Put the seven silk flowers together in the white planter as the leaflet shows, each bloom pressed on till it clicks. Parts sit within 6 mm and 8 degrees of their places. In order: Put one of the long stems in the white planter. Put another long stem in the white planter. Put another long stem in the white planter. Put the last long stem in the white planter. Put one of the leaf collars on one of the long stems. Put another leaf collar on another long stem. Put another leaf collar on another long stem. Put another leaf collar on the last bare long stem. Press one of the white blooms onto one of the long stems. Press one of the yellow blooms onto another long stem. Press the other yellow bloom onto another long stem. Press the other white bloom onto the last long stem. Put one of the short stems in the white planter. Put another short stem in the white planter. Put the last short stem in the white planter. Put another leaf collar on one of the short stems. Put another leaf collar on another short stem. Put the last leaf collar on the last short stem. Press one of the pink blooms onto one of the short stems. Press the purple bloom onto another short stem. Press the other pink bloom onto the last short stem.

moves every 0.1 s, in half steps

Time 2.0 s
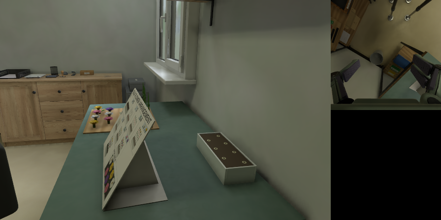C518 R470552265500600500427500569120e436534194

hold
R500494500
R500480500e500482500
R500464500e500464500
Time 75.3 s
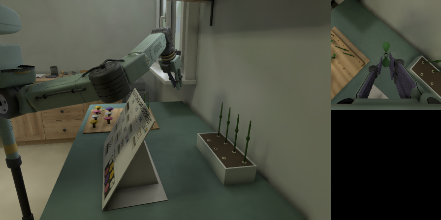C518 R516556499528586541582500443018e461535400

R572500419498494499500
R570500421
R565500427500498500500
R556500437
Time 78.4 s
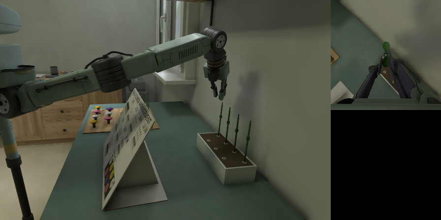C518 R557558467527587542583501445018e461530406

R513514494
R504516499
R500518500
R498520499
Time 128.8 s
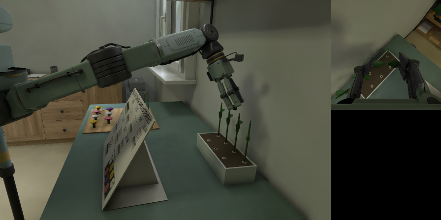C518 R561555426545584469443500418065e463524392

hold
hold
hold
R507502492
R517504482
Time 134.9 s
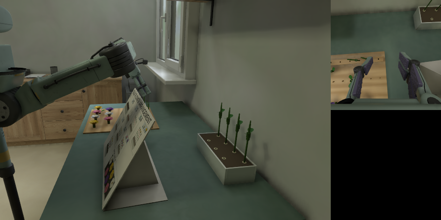C518 R473569519548587507514500401066e462523427

R414548559499484502500
R417548556499486502500
R415548557501486503500
R417546556501488503500
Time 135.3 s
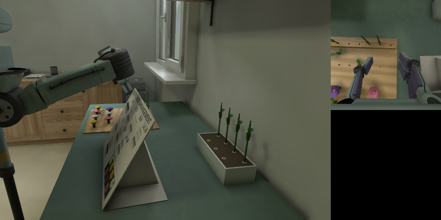C518 R454580532546588512525500403066e459528440

R416546558499490502500
R417546556500492500500
R415548557
R418546554
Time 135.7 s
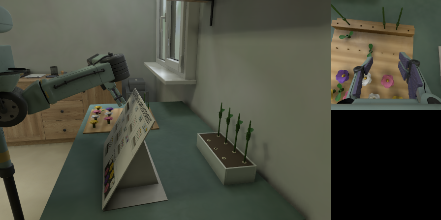C518 R436590544545588514530500405066e452533456

R418544554502498501500
R423542550
R437536542
R453524530
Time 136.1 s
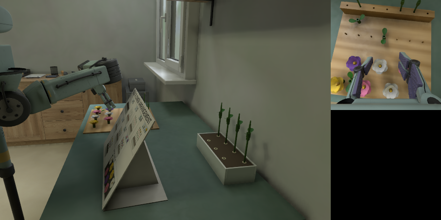C518 R419599555545588515531500405066e442538470

R473516518
R489506509
R494502504
hold
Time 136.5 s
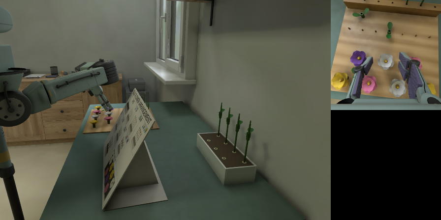C518 R416601557545588515531500405066e439539473

hold
hold
R502510501499500502500
R504520501
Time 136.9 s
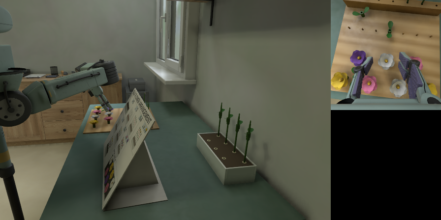C518 R415603557544588515531500405066e439540474

R504530501
R504534501
R502536501
R500534500
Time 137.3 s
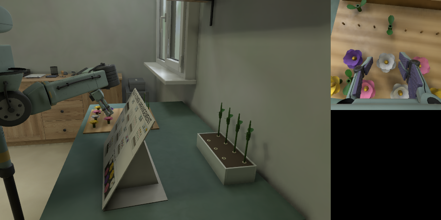C518 R416610557544589514531500405066e439543474

R500528500
R500522500
hold
R500504500
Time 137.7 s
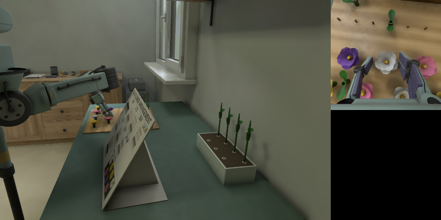C518 R416614558544588515531500405066e439546474

R500500500500500500460
R500500500498500499460
R500500500498500499460
R500500500500500500460
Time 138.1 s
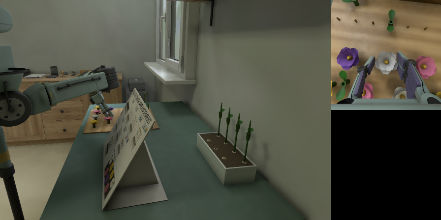C518 R416614558545588514531499405052e439546475

R500500500500500500460
R500500500500500500490
R498500499500500500490
R498500499500500500490
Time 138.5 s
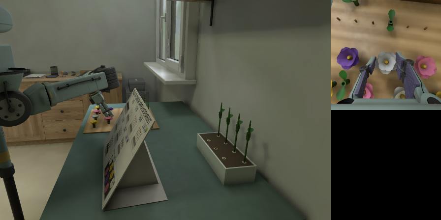C518 R416614557545588514531500405049e439546475

R500500500
hold
hold
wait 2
R500488500
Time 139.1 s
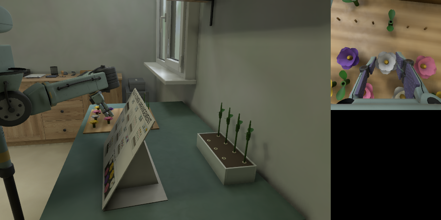C518 R416614557545588514531500405048e439546475

R500474500
R503458497
R511450493
R533456480
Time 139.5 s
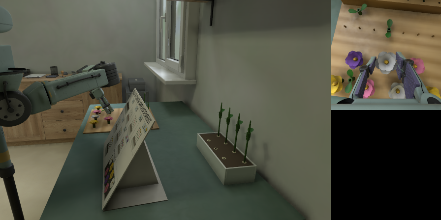C518 R417606557544588514531500405048e440542473

R555466464500500500500
R571470453500498500500
R582466446500496500500
R588464442499494502500
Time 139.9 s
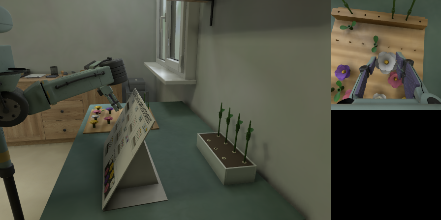C518 R434597546544588516533500406048e450536460

R591466440497494501500
R588466442498494499500
R588466442500492500500
R585466443500492500500
